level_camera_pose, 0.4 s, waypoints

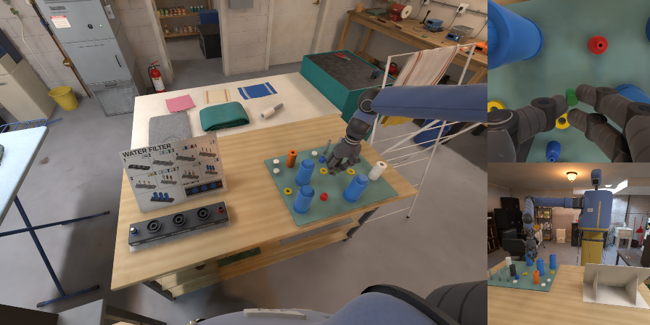R 429 736 615, 0 100 1, -100 0 -8, 2, tips 0 -12 177, 15 16 179, -15 9 177. Head -9 48. Camera 879, 0 74 67, 100 1 0
R607684404500600501400500492002t500500500i500500500m500500500 E500500

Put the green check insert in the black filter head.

R575670396500600500401500488000t500503499i500495498m500501500
